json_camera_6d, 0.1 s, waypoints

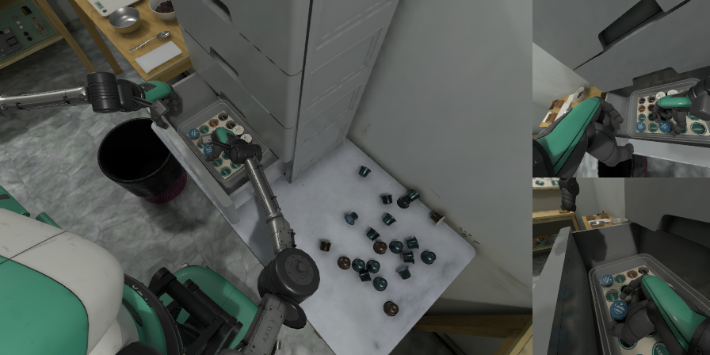R -179 -86 926, -60 36 71, 0 -89 46, 28, tips 15 18 124, 15 79 125, 7 43 70, -10 41 61, -22 39 55. L -252 -161 771, 3 43 90, -34 85 -40, 27, tips 15 -18 124, 15 -76 126, 6 -43 74, -10 -40 66, -22 -39 59. Base. Camera 850, -3 -43 -90
{"right": {"position": [-0.179, -0.086, 0.926], "rotation": [-0.801, -0.275, -0.532, 0.004, -0.890, 0.455], "gripper": 0.028, "thumb": [0.015, 0.018, 0.124], "index": [0.015, 0.079, 0.125], "middle": [0.007, 0.043, 0.070], "ring": [-0.010, 0.041, 0.061], "little": [-0.022, 0.039, 0.055]}, "left": {"position": [-0.252, -0.161, 0.771], "rotation": [0.940, 0.296, -0.167, -0.339, 0.853, -0.397], "gripper": 0.027, "thumb": [0.015, -0.018, 0.124], "index": [0.015, -0.076, 0.126], "middle": [0.006, -0.043, 0.074], "ring": [-0.010, -0.040, 0.066], "little": [-0.022, -0.039, 0.059]}, "base": [0.000, 0.000, 0.000]}

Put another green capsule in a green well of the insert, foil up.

{"right": {"position": [-0.179, -0.092, 0.913], "rotation": [-0.804, -0.269, -0.530, 0.000, -0.892, 0.452], "gripper": 0.029, "thumb": [0.014, 0.017, 0.124], "index": [0.015, 0.077, 0.125], "middle": [0.007, 0.044, 0.074], "ring": [-0.010, 0.039, 0.064], "little": [-0.022, 0.040, 0.058]}, "left": {"position": [-0.252, -0.160, 0.771], "rotation": [0.942, 0.298, -0.153, -0.334, 0.852, -0.403], "gripper": 0.027, "thumb": [0.015, -0.019, 0.124], "index": [0.015, -0.076, 0.126], "middle": [0.006, -0.043, 0.074], "ring": [-0.010, -0.040, 0.065], "little": [-0.021, -0.039, 0.059]}, "base": [0.000, 0.000, -0.001]}
